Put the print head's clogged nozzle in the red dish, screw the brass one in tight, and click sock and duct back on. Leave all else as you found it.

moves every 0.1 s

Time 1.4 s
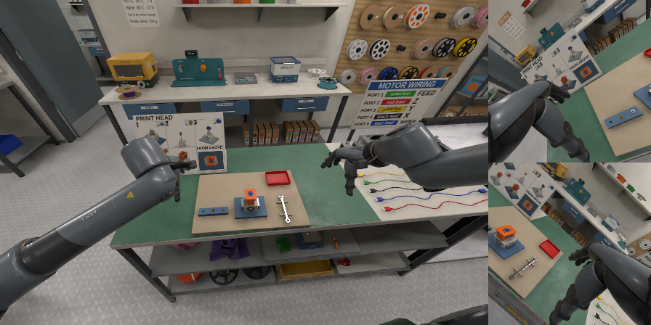C542 R576605350500600499479501598096t517487622i529606624m506607625r482607621e598500260 L450612351501600500523500403096t517513622i529394623m506393625r482393621e395590263

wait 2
Lr501511502
Lr504542495
Lr505563468
Lr504553450
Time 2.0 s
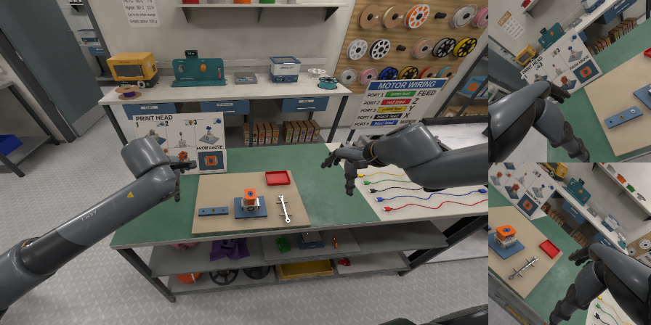C542 R576605350500600499479501598096t517487622i529606624m506607625r482607621e598500260 L450612351501600500523500403096t517513622i529394623m506393625r486435615e395590263

Lr501525456
Lr500505477
Lr500501493
Lr500500495
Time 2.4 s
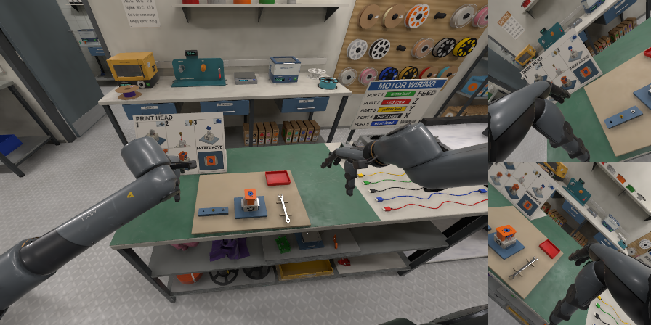C542 R576605350500600499479501598096t517487622i529606624m506607625r482607621e598500260 L450612351501600500523500403096t517513622i529394623m506393625r487461571e395590263

Lr500499496
Rr501490501
Rr504458495
Rr505437468
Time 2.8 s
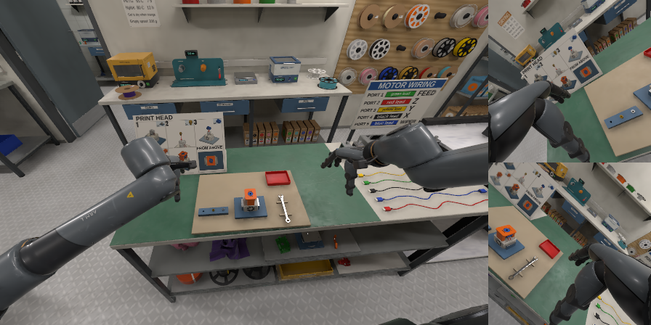C542 R576605350500600499479501598096t517487622i529606624m506607625r483592622e598500260 L450612351501600500523500403096t517513622i529394623m506393625r487460567e395590263

Rr504447448
Rr501475453
hold
hold
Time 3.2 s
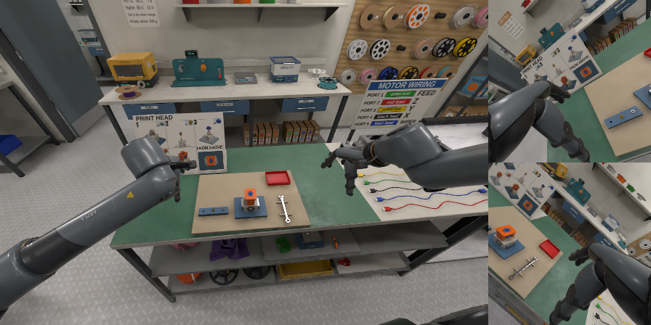C542 R576605350500600499479501598096t517487622i529606624m506607625r487540569e598500260 L450612351501600500523500403096t517513622i529394623m506393625r487460567e395590263

Rr500500497
hold
R499500502501500500500
R498500505502501501500
R497500508504501502500
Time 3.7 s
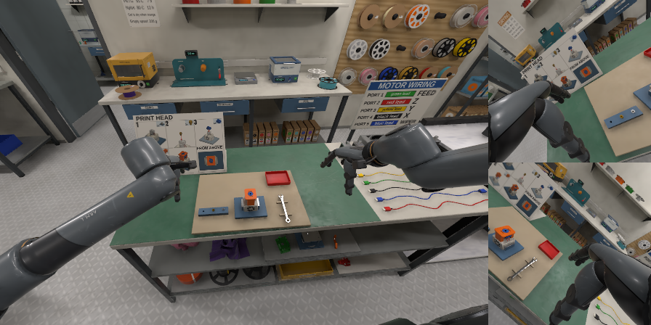C542 R575605351500600501479499598096t517487622i529606624m506607625r487540567e600501261 L450612351501600500523500403096t517513622i529394623m506393625r487460567e395590263

R496499511505501503500
R494500514506502503500
R492501516507502504500e525525503
R489501518507503504500e528532504
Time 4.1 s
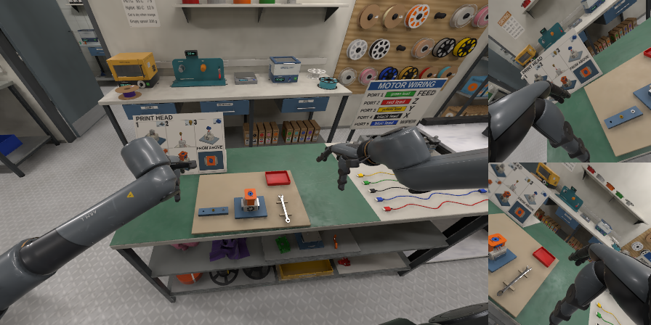C542 R573605357495599509482490598096t517487622i529606623m506607625r487540566e608509261 L450612351501600500523500403096t517513622i529394623m506393625r487460567e395590263

R487502519507503504500e527536506
R484503519507504504500e525540509
R481503519506504504500e523544512
R479504518504505504500
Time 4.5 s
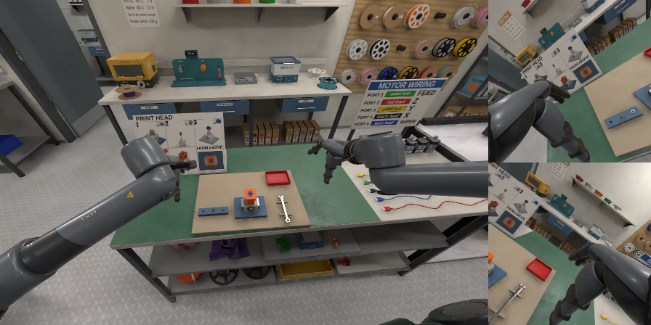C542 R566606366490598519488480597096t517487622i529606623m506607625r487540566e619525265 L450612351501600500523500403096t517513622i529394623m506393625r487460567e395590263

R477506517503505504500
R475508516502505502500e509551522
R472508513500506501500
R469508509497505500500
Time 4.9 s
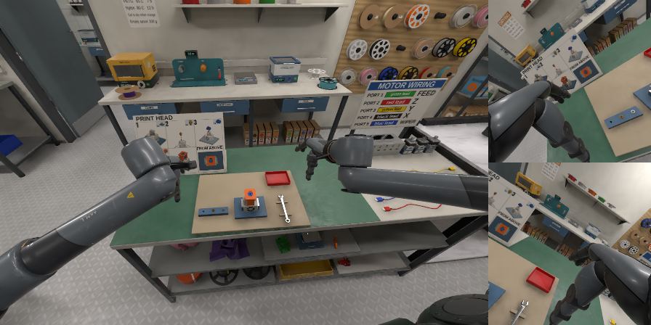C542 R555610373488597522497478597096t517487622i529606623m506607625r487540566e622547275 L450612351501600500523500403096t517513622i529394623m506393625r487460567e395590263

R467510505495504499500
R465509501495503498500e486543528
R464508497494501497500e482541527
R464506494493499496500e479535526
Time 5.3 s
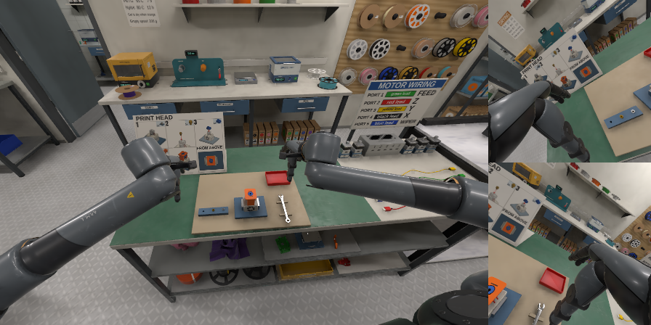C542 R540614373491599514500486599096t517487622i529606623m506607625r487540566e617565287 L450612351501600500523500403096t517513622i529394623m506393625r487460567e395590263

R465504492493498496500e477527525
R467503490494498496500e478522522
R471501490495497496500e479518519
R476500490495497496500e482514515
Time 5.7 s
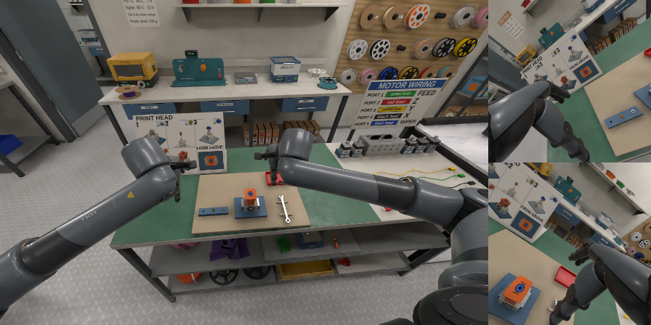C542 R526615369497600504496496600096t517487622i529606623m506607625r487540566e607575296 L450612351501600500523500403096t517513622i529394623m506393625r487460567e395590263

R482499492496498497500e485509512
R488499494498498498500e490506507
R493500496
hold
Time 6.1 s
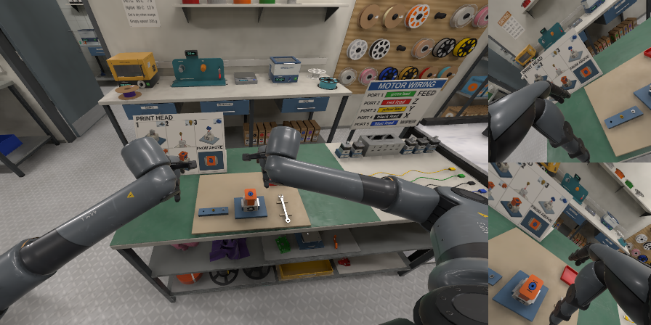C542 R520615366500600500493500600096t517487622i529606623m506607625r487540566e603579300 L450612351501600500523500403096t517513622i529394623m506393625r487460567e395590263

R500500500
hold
hold
R491508498t500504501i500497501m500496500 L497496491500502500500t500496501i500503501m500504500
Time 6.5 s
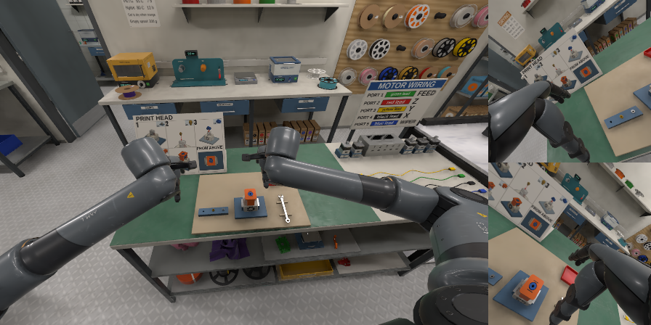C542 R520615366500600500493500600096t517487622i529606623m506607625r487540566e603579300 L450612351501600500523500403096t517513622i529394623m506393625r487460567e395590263

R482518497499500500500t500509502i499491501m500491500 L493493481500504500500t500491502i499509501m500509500
R477529496t500511501i499489501m500488500 L488490472500505500500t500489501i499511501m500512500
R477536496t500512501i499488500m500488500 L486487467500506500500t500488501i499512500m500512500
R485534497t500506500i500496500m500499500 L486486465500507500500t500496501i500501500m500501500
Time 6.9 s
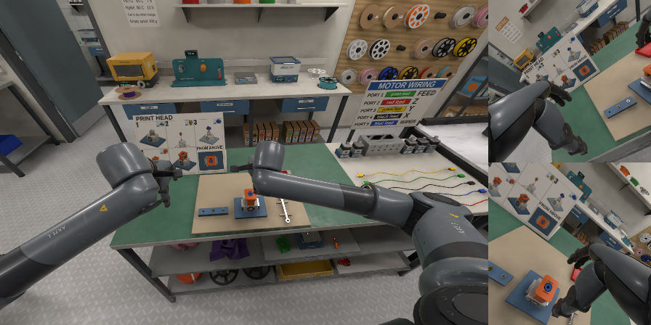C542 R512627365501600499493501600079t517499624i528594625m506595625r487540566e596586302 L445608340500600500516500401079t517501624i528406625m506405625r487460567e388589253

R495526499t500511501i500495501m500495500r500500499 L487487466500507500500t500483501i500507501m500508500r500500498
R500514500t500501500i500498500m500498500r500501500 L490489472499505500500t500497500i500504500m500504500r500501500
Rt500503500i500496500m500495500 L493492480499504500500t500500499i500503500r500500501
R500501500500500501500m500496500r500500501 L496496490t500505499i500498499m500502500r500500501
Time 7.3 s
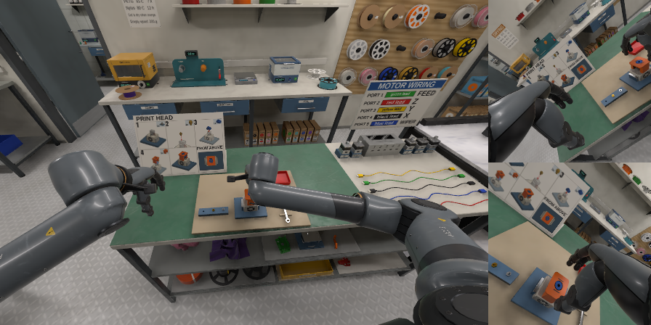C542 R510634365500600500493500600070t517504624i527589625m506591625r487541566e594589301 L441603328500600500507500400067t517494624i527411625m506410625r487460567e382585241

Rt500509500i500497500m500495500r500500499 Lt500487499i500505500m500509499r500499498
Rt501523498i499490500m500488499r500500497 Lt500500499i500501500m500501500r500500499
Rt500502500i500499500m500498500r500499500 Lt500502500m500498500
Rt500492500i500502500m500503500r500500501 Lt500507500r500500501
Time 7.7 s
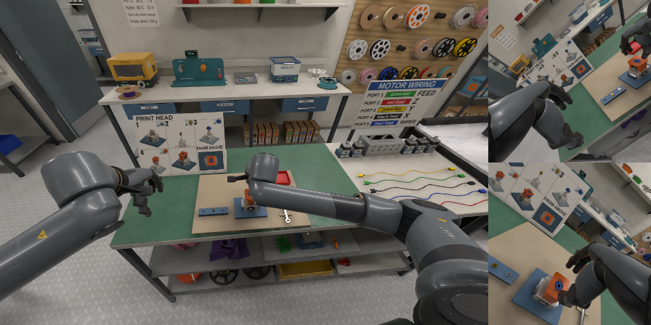C542 R510634365500600499493501600047t518519623i527582625m506582624r487540565e595589301 L440603327500600500507500400063t517493624i527412625m506413624r487460566e382585240

Rr500500502 Lr500500501
Rm500503500
R500501499
R499511498
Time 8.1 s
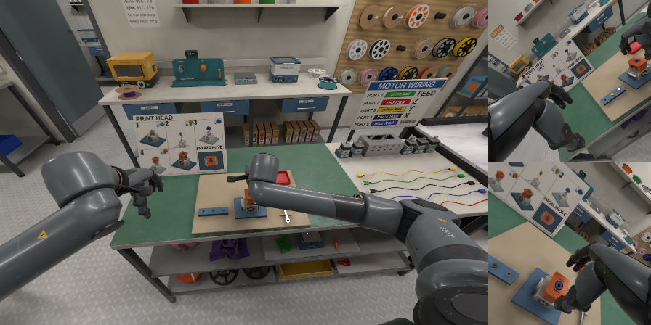C542 R510634365500600500493500600065t517506624i527587625m506588624r487540567e595589301 L440603327500600500507500400067t517495624i527411625m506411624r487460567e382585241

R498521498500499500500
R499524498e499506497
R499522499
R500514500
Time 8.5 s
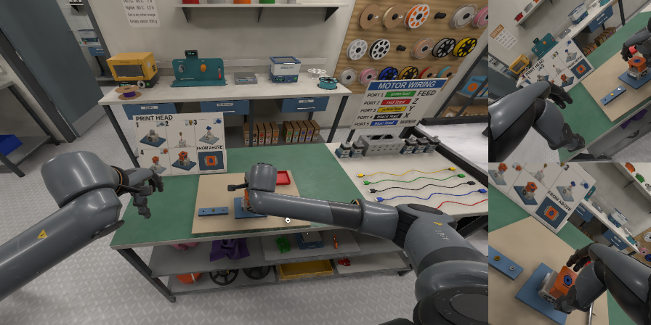C542 R510643364500600499492501600066t517505624i527587625m506588624r487540567e594592300 L440603327500600500507500400067t517495624i527411625m506411624r487460567e382585241

hold
hold
Rt500501500i500499500m500497500
Rt500503500i500496500m500495500
Rm500495500
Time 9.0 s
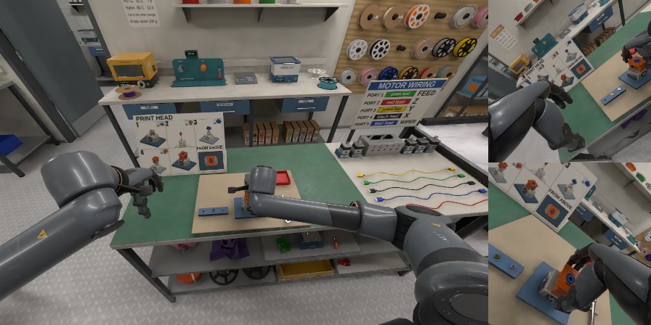C542 R510644364500600499492500600063t517506624i527586625m506586624r487540567e594593299 L440603327500600500507500400067t517495624i527411625m506411624r487460567e382585241

Rt500504500i500497500m500495500
Ri500496500m500495500
Rt500503500i500496500m500495500
Rt500503500i500496500m500495500
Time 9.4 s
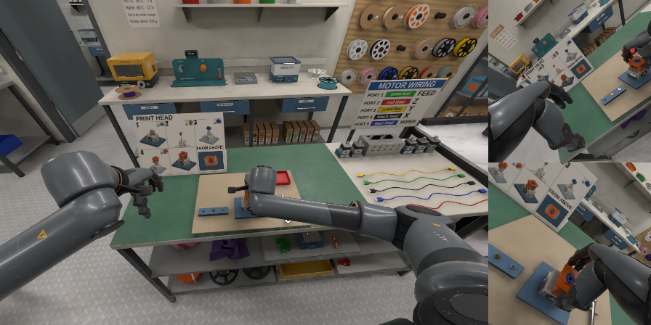C542 R510644364500600499492500600054t517510624i527581625m506580625r487540567e594593299 L440603327500600500507500400067t517495624i527411625m506411624r487460567e382585241

Rt500503500i500495500m500501500
Rt500504500i500495500m500501500
Rt500504500i500500499
Rt500504500
Rt499500500i500499500m500499500
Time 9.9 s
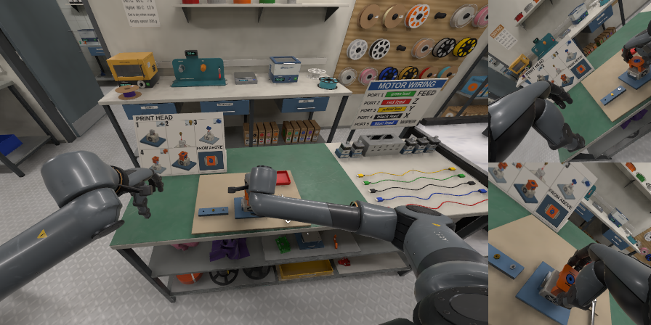C542 R510645364500600499492501600050t517514624i527580624m506581625r487540567e594592299 L440603327500600500507500400067t517495624i527411625m506411624r487460567e382585241

Rt500511499i499491500m500494499r500500499
Rt501523495i499485498m500487497r500500497
Rt503532491i498481496m500484495
Rm500485496r500500497
Rt503533491i498480496m500483496r500500497
Rr500500497
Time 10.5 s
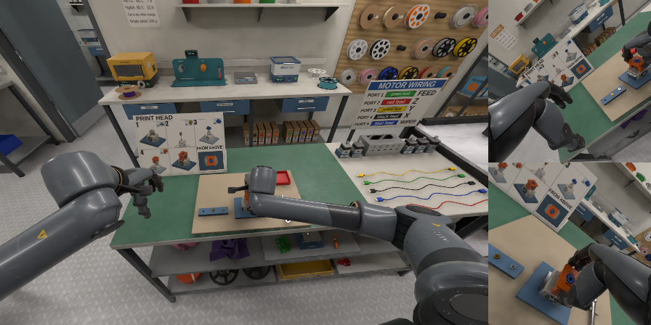C542 R510645364500600500492500600045t517517623i526578625m506578624r487540563e594593299 L440603327500600500507500400067t517495624i527411625m506411624r487460567e382585240

Rr500500497
R500499499
R500495499r500501497
R500490499
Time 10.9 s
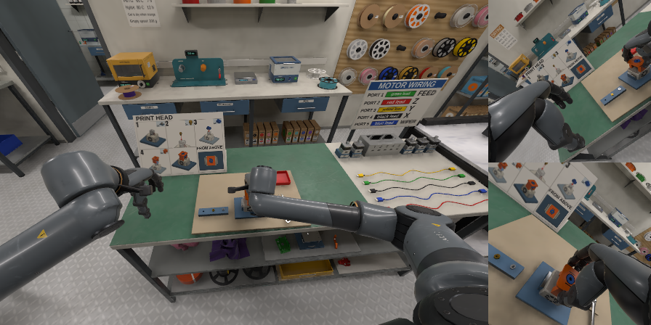C542 R510644364500600499492501600045t517517624i526578625m506578625r487541559e594592299 L440603327500600500507500400067t517495624i527411625m506411624r487460567e382585240

R500481499
R500477499t504533491m500484495r500501498
R500477500
R500479501
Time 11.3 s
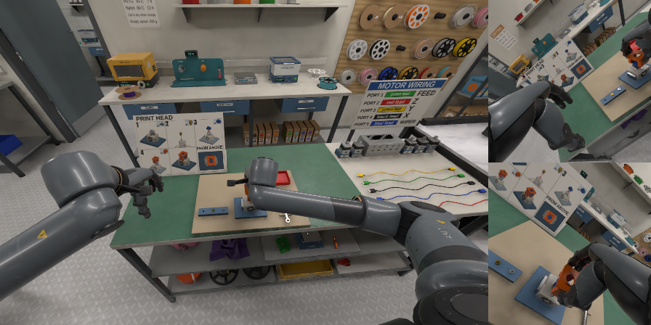C542 R510635364500600500492500600045t516516624i526577625m506578625r487542557e594590301 L440603327500600500507500400067t517495624i527411625m506411624r487460567e382585241

R500487500
hold
hold
hold
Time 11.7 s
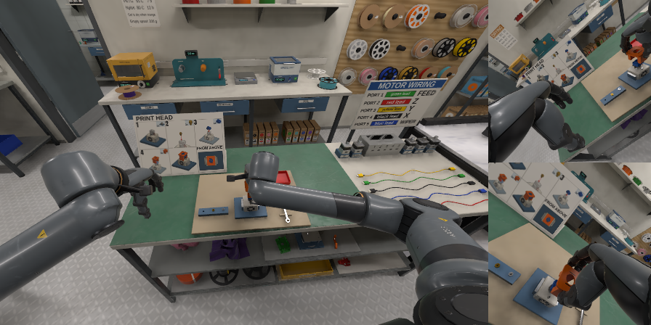C542 R510632364500600500492500600045t516516624i526577625m506578625r486542556e595589301 L440603327500600500507500400067t517495624i527411625m506411624r487460567e382585241

R491500510
R482500521e479500515
R472500531e469499520
R467502537e461500521
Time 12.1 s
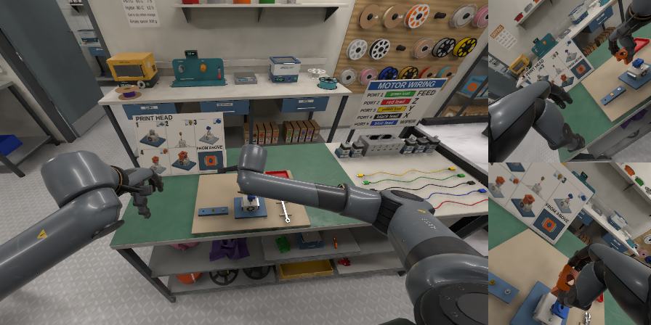C542 R501632374500600499492501600045t516516624i526577625m506578625r486542556e586589307 L440603327500600500507500400067t517495624i527411625m506411624r487460567e382585241

R465509538501500501500e457501519
R467518536
R473531530
R480541523t505533491r500501500
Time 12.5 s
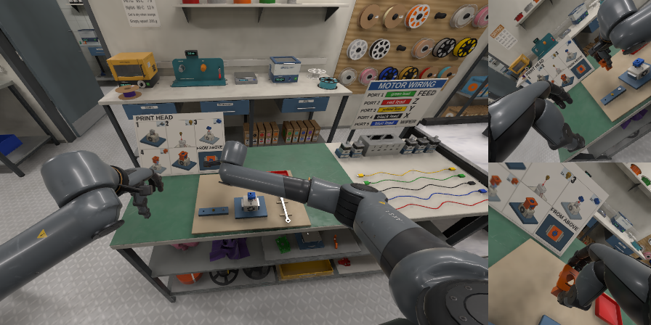C542 R488642388499600499492501600045t516516624i526577625m506578625r486542556e568590313 L440603327500600500507500400067t517495624i527411625m506411624r487460567e382585241

R487542515
R492538509
R496529504
R499519500t503525495i499486498m500488497
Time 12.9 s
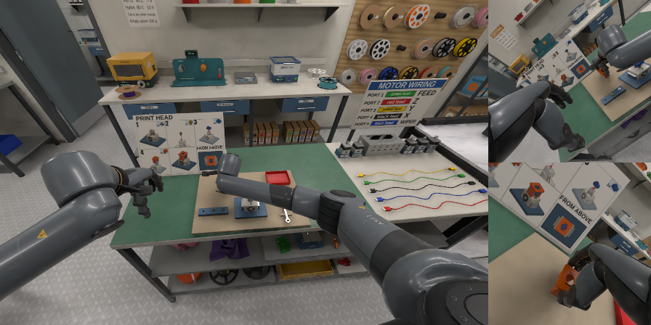C542 R485656392499600500492500600045t517516624i526577625m506577624r486543556e558594312 L440603327500600500507500400067t517495624i527411625m506411624r487460567e382585241

R501509499t501509499i500495499m500496499
Rt500499500i500501500m500501500
Rt500499500i500501500
R500501500t500499500i500502500m500502500
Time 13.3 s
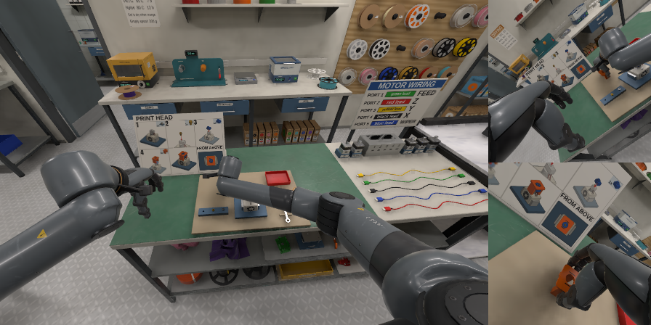C542 R485658392499600500492499600049t518513624i526579625m506579625r486543556e558595311 L440603327500600500507500400067t517495624i527411625m506411624r487460567e382585241

Rt500499500i500502500m500502500
R500500500t500494500i501505500m500506500r500499502
Rt500489499i501510500m500510500r500499505
Rt499492500i501507500m500507500r500499505
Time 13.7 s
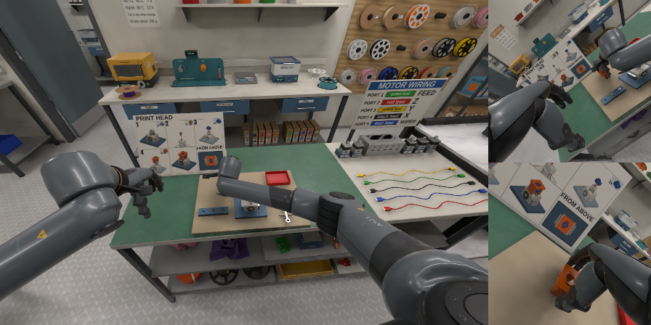C542 R485658392499600500492499600064t517506624i527587625m506587625r487542559e558595311 L440603327500600500507500400067t517495624i527411625m506411624r487460567e382585241

Rt499496500r500499505
R500498500r500499505
R500488500t500501500r500499504e504493504
R501476499t500503500i500498500m500497500r500499504
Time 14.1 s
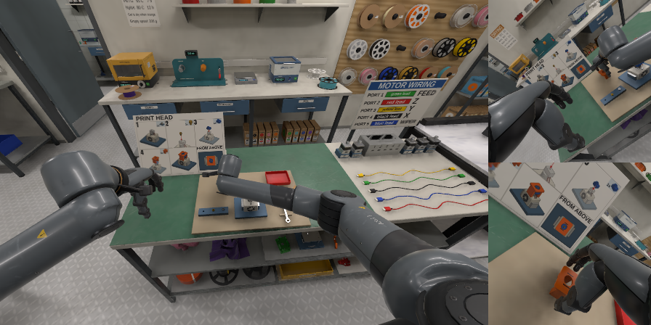C542 R485655392499600501492499600067t517505624i527588625m506588625r487541565e559594312 L440603327500600500507500400067t517495624i527411625m506411624r487460567e382585241

R506465495t500508500i499492500m500492500
R511459489t500512500i499488500m500488500
R518459481t500511500i499489500m500489500
R524465474t500508500i500495500m500495500e537492496
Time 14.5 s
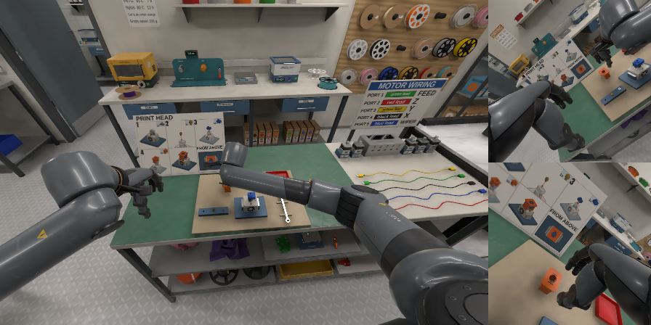C542 R490638386499600501492499600044t517516624i526576625m506576625r487540567e568591312 L440603327500600500507500400067t517495624i527411625m506411624r487460567e382585241

R529477469t500502500i500497500m500497500e540494491
R533488465t500502500i500498500e541497486
R534496464499500499500t500504499i500496499m500496499r500500499
R533501465t500501500i500499500m500499500
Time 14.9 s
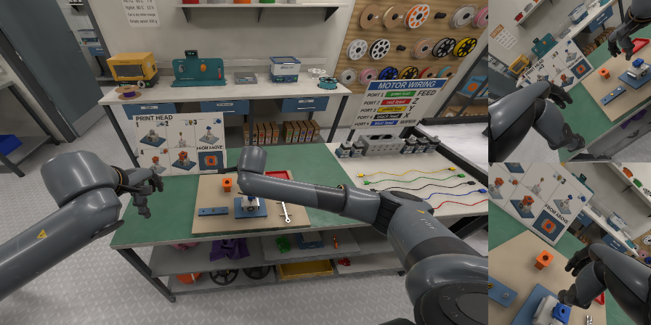C542 R504633371499600501492499600037t517520623i526573624m506573624r487540567e586589307 L440603327500600500507500400067t517495624i527411625m506411624r487460567e382585241

R526502472t500501500
R518502480
R510502489r500500501
hold
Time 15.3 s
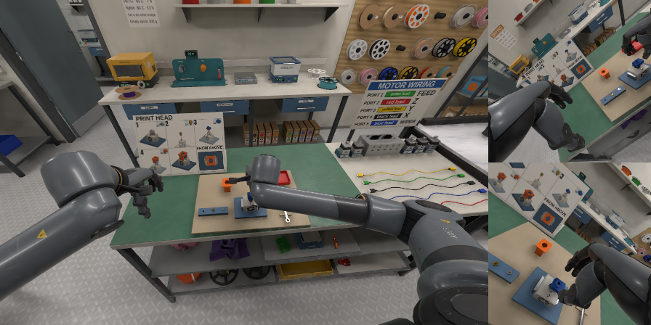C542 R511634364499600500492500600038t517520624i526574625m506574625r487540567e596589300 L440603327500600500507500400067t517495624i527411625m506411624r487460567e382585241

hold
hold
R500510501
R500520501
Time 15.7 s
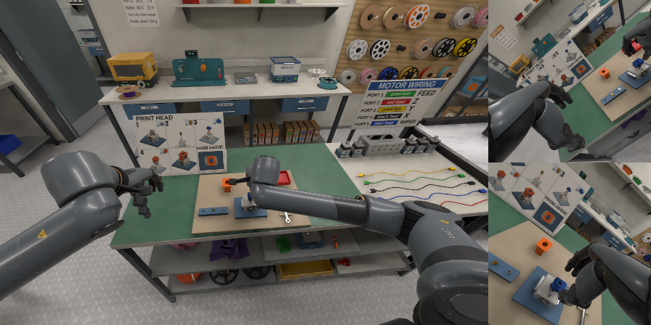C542 R511637364500600500492500600038t517520624i526574625m506574625r487540567e595589300 L440603327500600500507500400067t517495624i527411625m506411624r487460567e382585241

R499523500
R499520500e498505498
R500512500
R501504500
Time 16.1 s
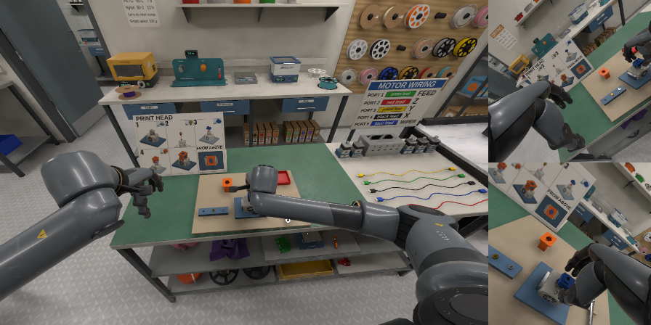C542 R511644364500600500492500600038t517520624i526574625m506574625r487540567e595592299 L440603327500600500507500400067t517495624i527411625m506411624r487460567e382585241

hold
R500500499t500503500i500497500m500497500
Rt500505500i499495500m500495500
Rt500505500i499494500m500495500
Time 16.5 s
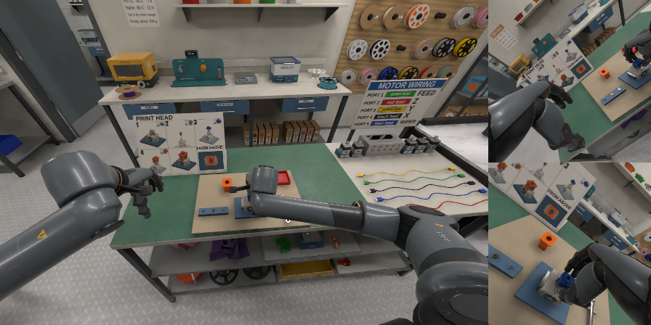C542 R511644364499600500492500600031t517523624i526570625m506570625r487540567e595592299 L440603327500600500507500400067t517495624i527411625m506411624r487460567e382585241

Rt500504500i499494500m500495500
Rt500504500i499494500m500495500
Rt500504500i499494500m500495500
Rt500504500i500499500m500499500
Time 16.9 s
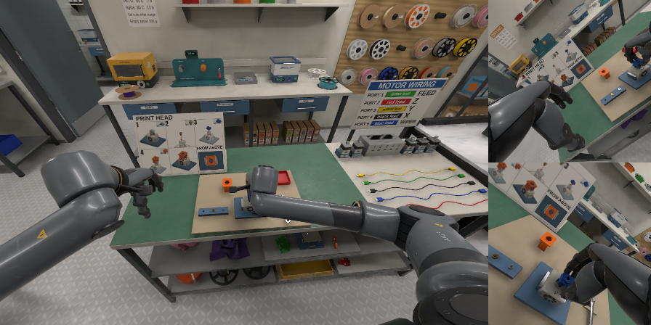C542 R511644364499600500492500600022t517527624i525565625m506566625r487540567e595592299 L440603327500600500507500400067t517495624i527411625m506411624r487460567e382585240

Rt500504500m500501500
Rt500506498i500494498m500496498r500500499
Rt502517495i499487496m500489496r500500497
Rt503527489i498481494m500483493
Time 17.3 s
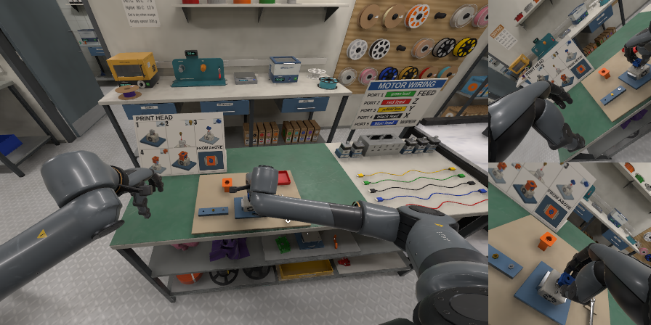C542 R511644364499600500492500600019t517529623i525565625m506565624r487540565e595592299 L440603327500600500507500400067t517495624i527411625m506411624r487460567e382585240

Rt504529488i498481493m500483493r500500497
Rt504530488r500500497
Rr500500497
Rr500500497
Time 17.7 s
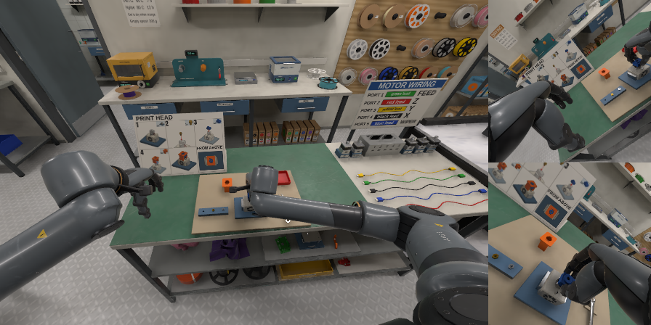C542 R511644364499600500492500600018t517530623i525564625m506564624r487540562e595592299 L440603327500600500507500400067t517495624i527411625m506411624r487460567e382585240

Rr500500497
hold
R500499499r500501497
R500496499
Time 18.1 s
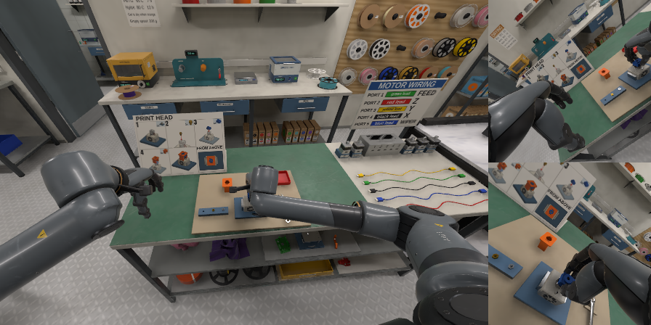C542 R511644364499600500492500600018t517530623i525564625m506564624r487541558e595592299 L440603327500600500507500400067t517495624i527411625m506411624r487460567e382585240

R500492499
R500489500r500501499
R500489500
R500488500
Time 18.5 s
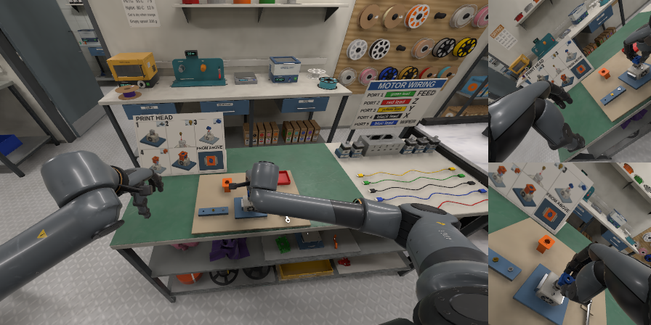C542 R510640364499600500492500600018t517530623i525564625m506564624r487542557e595591300 L440603327500600500507500400067t517495624i527411625m506411624r487460567e382585241

R501488500
R500492500
R500497500
hold
hold
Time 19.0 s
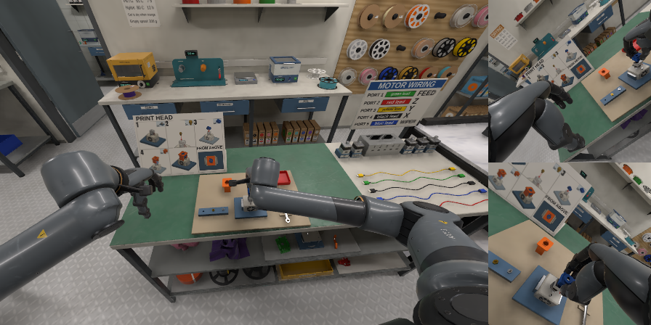C542 R511637364499600500492500600018t517530623i525564625m506564624r487542557e595590300 L440603327500600500507500400067t517495624i527411625m506411624r487460567e382585241

R498500511t504526490i499484495m500487495r500501499
R496500524t503524491i499485495m500488495
R494501535t503522493i499486496m500489496
R493504542t503520493i499487496m500490496e480496516
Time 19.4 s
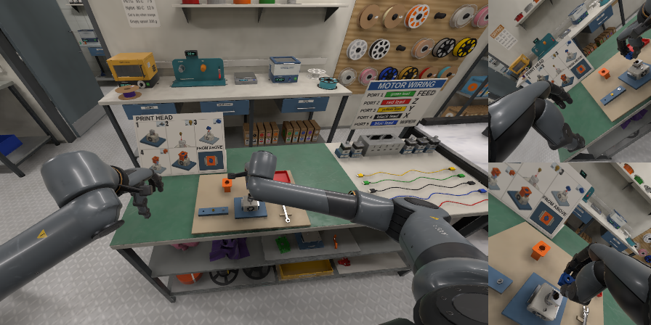C542 R509637373499600500492500600018t517529623i525564625m506564624r486543556e590590304 L440603327500600500507500400067t517495624i527411625m506411624r487460567e382585241

R493513543501500501500
R494524539t503519494i499488496
R495536530t502518494m500491496
R497541521
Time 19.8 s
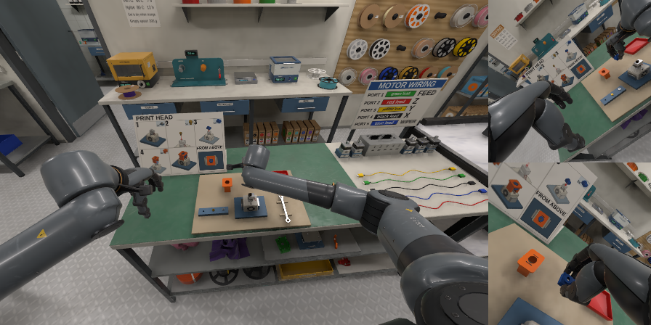C542 R506646390499600500492500600019t517529623i525564625m506564624r486543556e580591308 L440603327500600500507500400067t517495624i527411625m506411624r487460567e382585241

R498540513m500491497
R499534507
R500525502
R500516500t502514497i499492498m500494498
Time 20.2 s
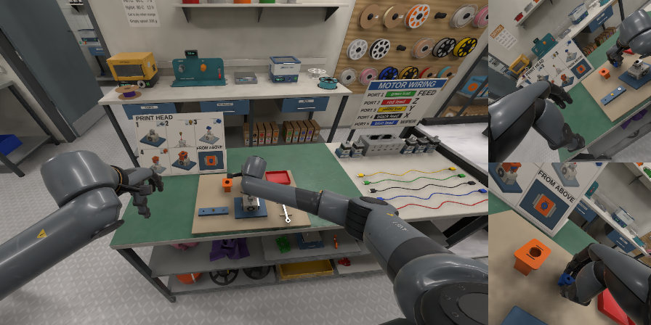C542 R506661394499600500492499600019t517529623i525563625m506564625r486543556e574596308 L440603327500600500507500400067t517495624i527411625m506411624r487460567e382585241

R500508499t501505499i500497499m500498499
R500502499500499500500t500499500i500501500m500501500
Rt500499500i500501500m500501500
R500501500500500500500t500498500i500502500m500502500
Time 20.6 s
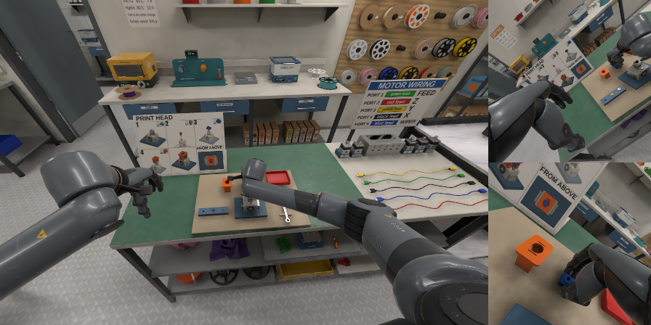C542 R506662394499600501491499600022t517527623i525565625m506565625r486543556e573597307 L440603327500600500507500400067t517495624i527411625m506411624r487460567e382585241

Rt500498500i500502500m500502500
Rt500494500i501507500m500506500r500499502
Rt500490500i501508500m500508500r500499505
Rt500489500r500499505
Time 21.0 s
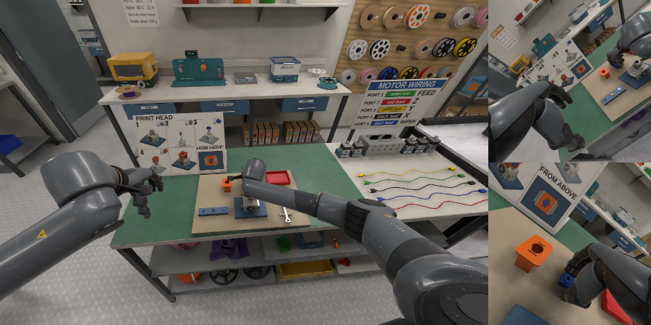C542 R506662394499600501492499600035t517521623i526573625m506572625r487542559e573597307 L440603327500600500507500400067t517495624i527411625m506411624r487460567e382585241

Rt500491500m500505500r500499505
R500499500r500499505e501496502
R501489500500501500500m500502500r500499505
R504477499500504500500t500503501i500496500m500498500r500499504 L502501501
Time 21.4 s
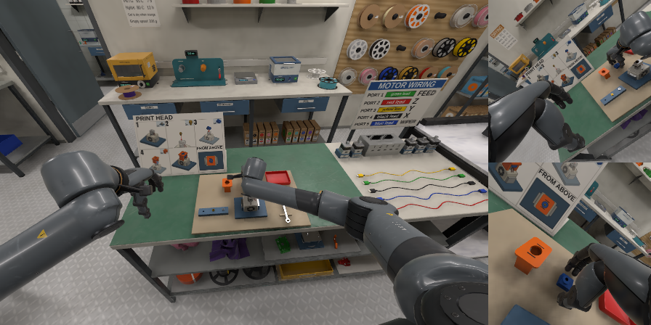C542 R506660394499600501493499600044t517514623i526574625m506575625r487541565e574595308 L441603327500600500507500400067t517495624i527411625m506411624r487460567e382585240

R515474495500513500500t500511501i499494500m500495500 L508507507500500495500
R526477491500522500500t500512501i499494500 L517513515501500489500
R532481490499528500500t500506500i500495500m500495500 L525520521501500484500
R533483490499530500500m500499499e509500496 L529524526502499481500
